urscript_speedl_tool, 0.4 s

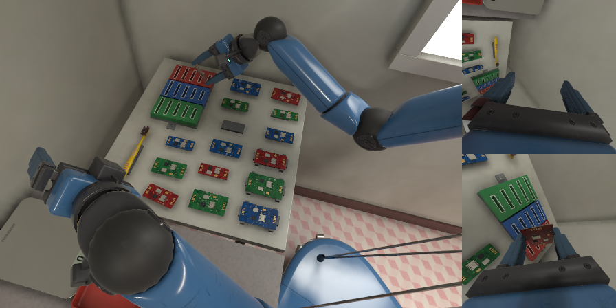R -42 547 626, -70 69 20, -57 -70 42, 55. L -210 387 211, -60 48 64, -68 -73 -9, 94. Base. Camera 653, 5 84 54, 100 -6 0

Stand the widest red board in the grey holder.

speedl(in_tool([-0.046, 0.142, 0.093, -0.15, 0.19, 1.97]), a=5) # right
rq_move(127) # right
speedl(in_tool([0.000, 0.000, 0.000, 0.00, 0.00, 0.00]), a=5) # left
rq_move(1) # left
set_base([0.000, 0.000, 0.000])
